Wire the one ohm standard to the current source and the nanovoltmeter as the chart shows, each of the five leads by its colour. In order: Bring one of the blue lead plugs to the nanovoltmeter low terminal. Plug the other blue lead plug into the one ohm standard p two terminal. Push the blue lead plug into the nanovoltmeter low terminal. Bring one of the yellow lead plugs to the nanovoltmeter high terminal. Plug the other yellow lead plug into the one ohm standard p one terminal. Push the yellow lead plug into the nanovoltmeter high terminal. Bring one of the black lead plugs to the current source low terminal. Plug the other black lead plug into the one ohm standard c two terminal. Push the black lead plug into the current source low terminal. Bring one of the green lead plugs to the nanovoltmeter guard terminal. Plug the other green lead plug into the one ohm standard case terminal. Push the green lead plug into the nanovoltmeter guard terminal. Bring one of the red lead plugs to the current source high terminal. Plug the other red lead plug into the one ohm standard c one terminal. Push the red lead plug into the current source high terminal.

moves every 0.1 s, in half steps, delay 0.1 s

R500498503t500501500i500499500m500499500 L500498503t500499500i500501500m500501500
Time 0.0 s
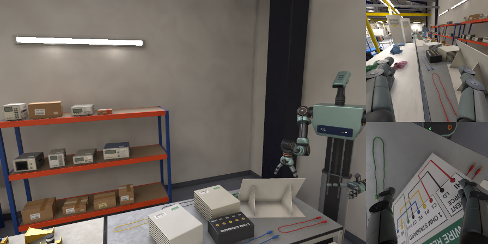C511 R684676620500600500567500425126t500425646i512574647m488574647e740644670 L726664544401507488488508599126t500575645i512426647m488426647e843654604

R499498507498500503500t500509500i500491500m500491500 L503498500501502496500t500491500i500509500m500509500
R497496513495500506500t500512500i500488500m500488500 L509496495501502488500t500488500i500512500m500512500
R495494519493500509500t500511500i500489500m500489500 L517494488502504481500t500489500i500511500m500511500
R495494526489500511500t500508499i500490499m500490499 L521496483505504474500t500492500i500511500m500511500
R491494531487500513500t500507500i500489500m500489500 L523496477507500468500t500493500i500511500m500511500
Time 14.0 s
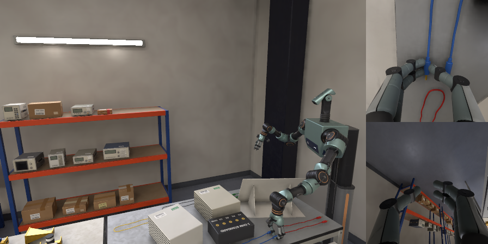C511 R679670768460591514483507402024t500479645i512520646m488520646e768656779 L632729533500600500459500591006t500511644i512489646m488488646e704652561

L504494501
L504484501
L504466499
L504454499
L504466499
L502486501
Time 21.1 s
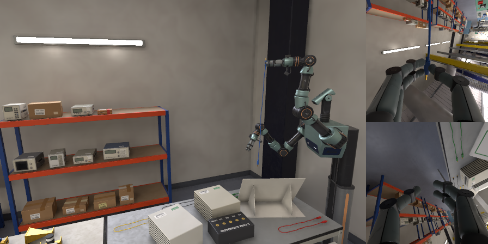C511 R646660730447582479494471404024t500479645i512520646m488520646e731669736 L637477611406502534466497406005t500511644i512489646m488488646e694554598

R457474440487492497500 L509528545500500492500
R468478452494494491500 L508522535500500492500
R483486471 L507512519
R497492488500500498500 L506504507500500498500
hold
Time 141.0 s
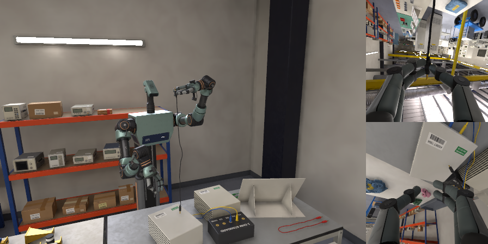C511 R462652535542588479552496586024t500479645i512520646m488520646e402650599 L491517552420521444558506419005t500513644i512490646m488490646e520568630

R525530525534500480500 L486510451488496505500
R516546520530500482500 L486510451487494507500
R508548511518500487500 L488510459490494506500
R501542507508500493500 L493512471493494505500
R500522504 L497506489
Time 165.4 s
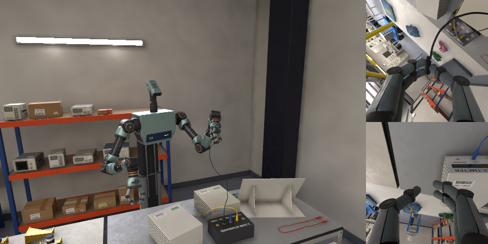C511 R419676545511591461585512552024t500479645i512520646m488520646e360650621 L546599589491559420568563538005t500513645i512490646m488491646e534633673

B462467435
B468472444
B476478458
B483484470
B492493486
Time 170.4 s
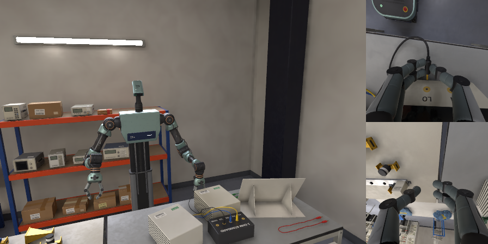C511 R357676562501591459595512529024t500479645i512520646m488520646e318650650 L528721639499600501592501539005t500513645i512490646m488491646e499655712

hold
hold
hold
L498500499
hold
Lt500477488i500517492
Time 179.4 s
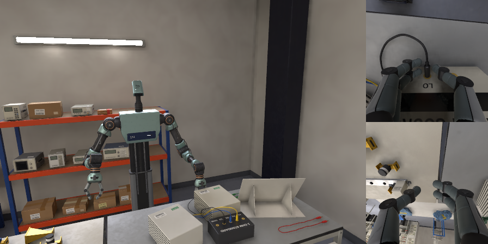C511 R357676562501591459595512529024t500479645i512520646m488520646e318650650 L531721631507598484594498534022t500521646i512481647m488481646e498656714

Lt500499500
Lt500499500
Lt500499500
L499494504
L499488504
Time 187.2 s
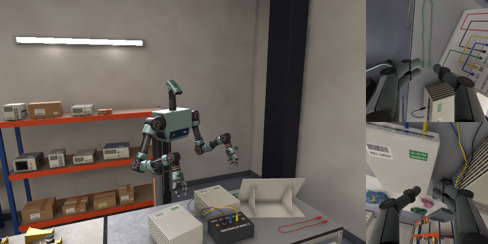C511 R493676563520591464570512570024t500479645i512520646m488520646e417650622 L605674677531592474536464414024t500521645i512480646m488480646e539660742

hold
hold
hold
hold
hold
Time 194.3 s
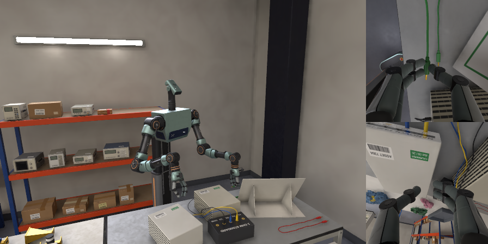C511 R493676563520591464570512570024t500479645i512520646m488520646e418650622 L601709655502600496527496404005t500511644i512489646m488488646e544652714

L510458501494534492500
L510448501495536490500
L511434500495540487500
L511418500497546486500
L514406499497554483500
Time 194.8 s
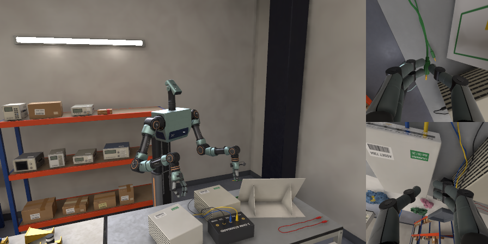C511 R493676562520591464570512570024t500479645i512520646m488520646e418650622 L604696655508599489493490401005t500511645i512489646m488488646e543653716

L517406499496562480500
L516414501498564479500
L514418502500566476500
L513422501502566472500
L511424502504564469500
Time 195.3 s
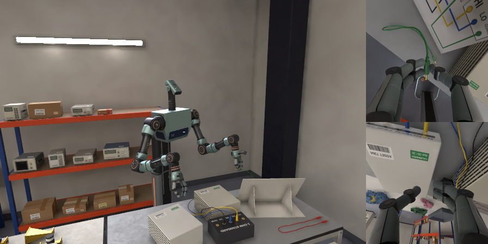C511 R493676563520591464570512570024t500479645i512520646m488520646e418650622 L608672654518596480439495421005t500511645i512489646m488488646e546652715

L510422501506564467500
L508422500509562464500
L507422501510560460500
L506422500511558459500
L504420498511558456500
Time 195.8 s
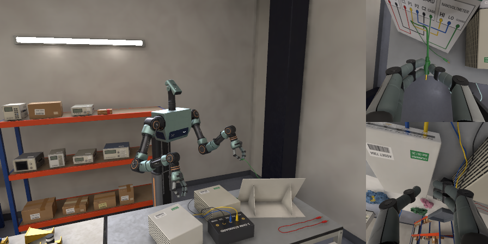C511 R493676563520591464570512570024t500479645i512520646m488520646e418650622 L611651654534590471408524469005t500511645i512489646m488488646e546650711

L506420500512556454500
L506420500515554451500
L504420498516552450500
L503420500518550448500
L501422501519548447500
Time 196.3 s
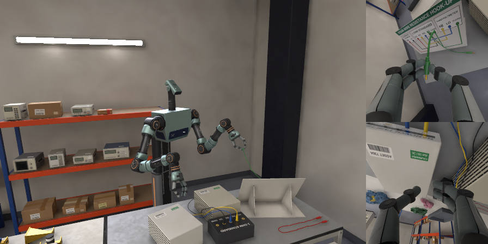C511 R493676563520591464570512570024t500479645i512520646m488520646e418650622 L613629652552575459425563520005t500511645i512489646m488488646e544648706

L501422501521548445500
L500424503521544445500
L499424501519544444500
L497426500522542444500
L499424501523540442500
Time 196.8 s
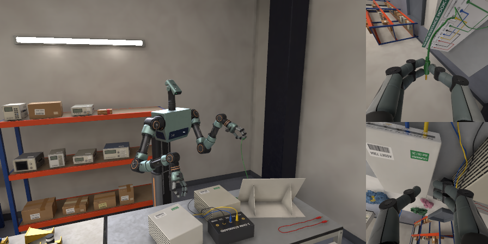C511 R493676562520591464570512570024t500479645i512520646m488520646e418650622 L614608651564554446479580556005t500511645i512489646m488488646e543646703

L497426500522538441500
L496424499523536440500
L494412500523532440500
L493406502522528444500
L493404502519524453500
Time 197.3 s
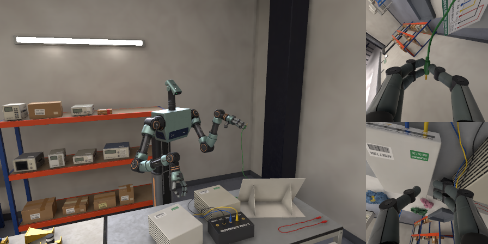C511 R493676563520591464570512570024t500479645i512520646m488520646e418650622 L613586650567531433541559569005t500511645i512489646m488488646e551643703

L493404502515522460500
L490406496514524464500
L484406491513528463500
L475410483513532463500
L468412476511536464500
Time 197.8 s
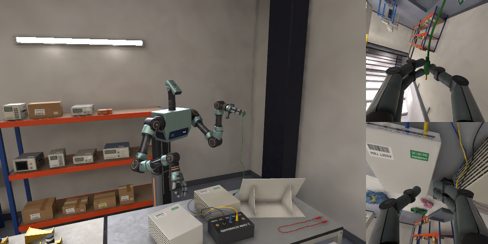C511 R493676563520591464570512570024t500479645i512520646m488520646e418650622 L610561648560517422574525562005t500511645i512489646m488488646e569629701

L462406473510538466500
L459402470510536468500
L459406468508532477500
R500496503 L456410462502530486500
R512490511503496497500 L456422454500532492500
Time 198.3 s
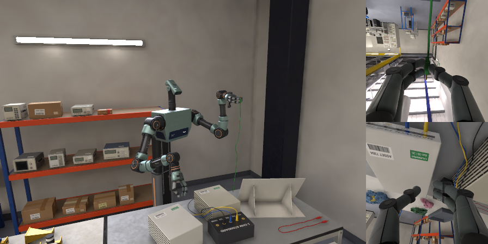C511 R493676563520591464570512570024t500479645i512520646m488520646e418650622 L600536639536512407593496535005t500511645i512489646m488488646e579608696

R528482523507492493500 L451428444500540494500
R544474535510488490500 L444442437500546497500
R555466543512484487500 L434450433501552501500
R560464544514482485500 L427464435502554504500
R560464544515480487500 L425478439502550507500
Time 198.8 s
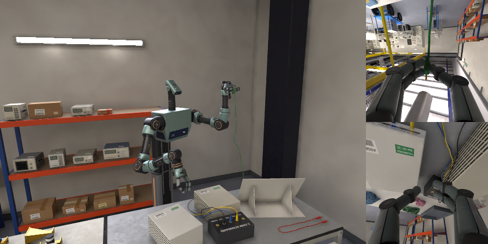C511 R502671569529592473564502577024t500479645i512520646m488520646e424652623 L585519623499512401600492498005t500511645i512489646m488488646e577589689

R558466546515480487500 L436492446502540504500
R558466546515482487500 L449500452500532500500
R560466547514482485500 L459502456497528500500
R561466549512480484500 L463496458497528500500
R561470549515478484500 L462494456497528503500
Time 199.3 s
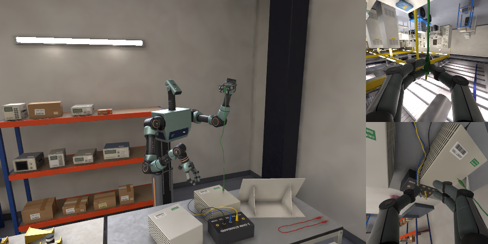C511 R519662581543590491549485586024t500479645i512520646m488520646e439654624 L569516607463513408592494462005t500511645i512489646m488488646e572583683

R561474549516478485500 L459496459497526506500
R557492547518478487500 L456506462500526508500t500478488i500520491m500520490
R550512541518480489500 L459516470500522508500
R531528526514486494500 L470524483502516507500
R512534514 L484526496
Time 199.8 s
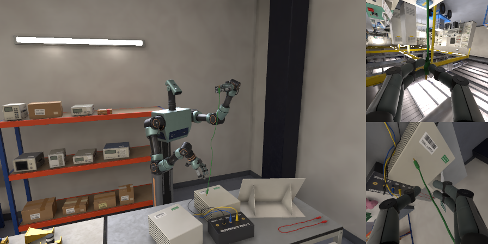C511 R535659594554583514529466590024t500479645i512520646m488520646e453655628 L558518596441510420581499441005t500511645i512489646m488489646e566578679

R500524508501498499500 L492516503
R499508504
hold
hold
hold
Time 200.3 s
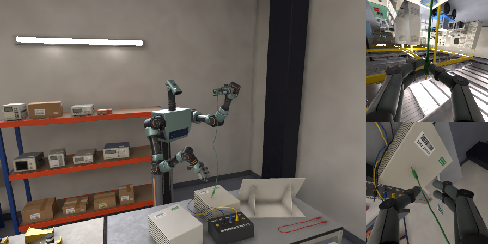C511 R536664595554582518525463589024t500479645i512520646m488520646e452656630 L555521595439509422579500438005t500511645i512489646m488489646e565581678

hold
hold
R501498501
hold
hold
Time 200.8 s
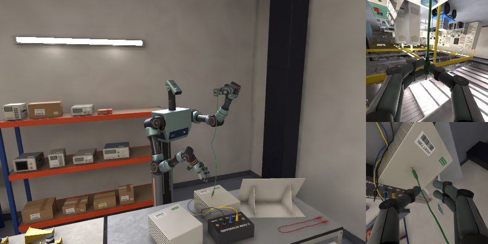C511 R537664595554582518526463589024t500479645i512520646m488520646e452656630 L556521595439509422579500438005t500511645i512489646m488489646e565581678

hold
R503526503502498515500
R507554501504494528500
R516566501506492535500
R520564499506494538500
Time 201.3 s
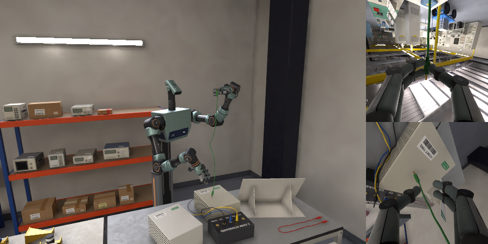C511 R537670595546587521527464589024t500479645i512520646m488520646e458655631 L555521595439510422579500438005t500511645i512489646m488489646e565581678

R525558493503496530500
R529554489502496518500 L499498504
R532540486 L496498504500502500500
R533526485
R528514488
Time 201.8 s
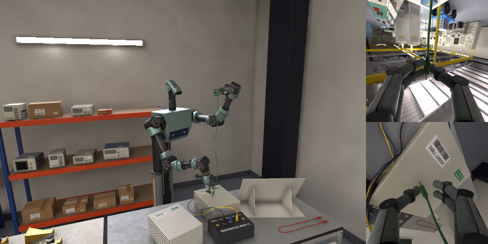C511 R544686593524593526531467589024t500479645i512520646m488520646e473649631 L556522595438509422578500438005t500511645i512489646m488489646e565581678

R521506492
hold
R501498501
hold
hold
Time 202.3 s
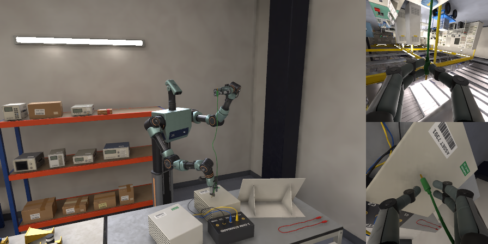C511 R549688590525594526531467589024t500479645i512520646m488520646e476646629 L556522595438509422578500438005t500511645i512489646m488489646e565581678

hold
hold
hold
Rt500503500i500496500m500497500
Rt500504500m500496500
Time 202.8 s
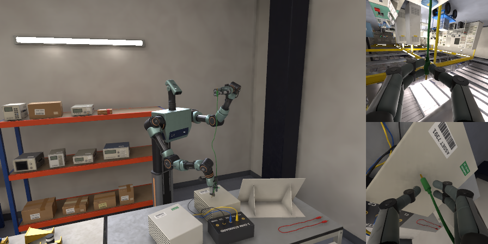C511 R549688590525593525531468589024t500479645i512520646m488520646e476646629 L556522595438509422578500438005t500511645i512489646m488489646e565581678

Rt500504500i500495500m500496500
Rt500504500i500495500m500496500
Rt500504500i500495500m500496500
Rt500504500i500495500m500496500
Rt500504500i500495500m500496500
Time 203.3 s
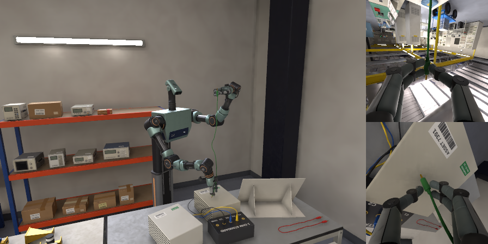C511 R549688590525593525531468589011t500485645i512513647m488514646e476646629 L556521595438509422578500438005t500511645i512489646m488489646e565581678

Rt500504500i500495500m500496500
Rt500499500i500500499m500496500
Ri500500499m500496500
Rm500495500
Rm500495500
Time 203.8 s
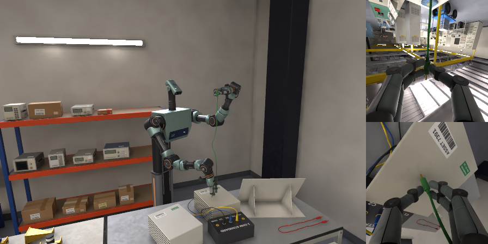C511 R549688590525594525531468589008t500485646i512512647m488509646e476646629 L556521595438509422578500438005t500511645i512489646m488489646e565581678

Rt500504499i500497499m500498499
Rt500513495i500490496m500493496
Rt500522490i500484493m500487493
Rt500523488i500481491m500485492
Rm500489495
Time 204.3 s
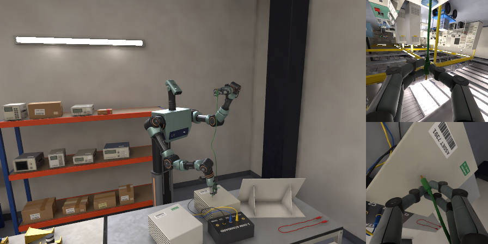C511 R549688590525594525531468589000t500491644i512512646m488499643e476646629 L556522595438509422578500438005t500511645i512489646m488489646e565581678

R499492501t500517491i500481492m500493497
R499484501t500511495i500486495m500499500 Lt500478489i500520490
R499474501t500507497i500489497m500502501
R499468504i500489496
R500476503
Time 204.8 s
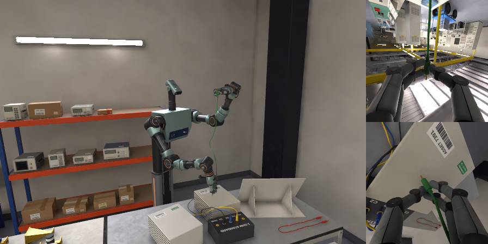C511 R549685590525594525531468589000t500491644i512512647m488499643e477646628 L556522595438509422578500438005t500511645i512489646m488489646e565581678

Rm500499500
hold
hold
hold
hold
R497496503
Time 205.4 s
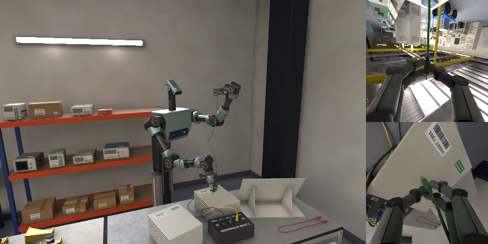C511 R549683590525593525531468589000t500490644i512512647m488499644e477646628 L556522595438509422578500438005t500511645i512489646m488489646e565581678

hold
hold
hold
R499514501
R499526501
R497526503
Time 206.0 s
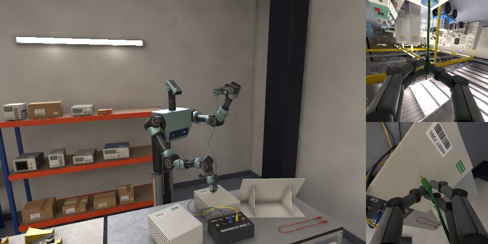C511 R549685590525594525531467589000t500490644i512512647m488499644e477646628 L556521595438509422578500438005t500511645i512489646m488489646e565581678

R497518503
hold
hold
R500498503
hold
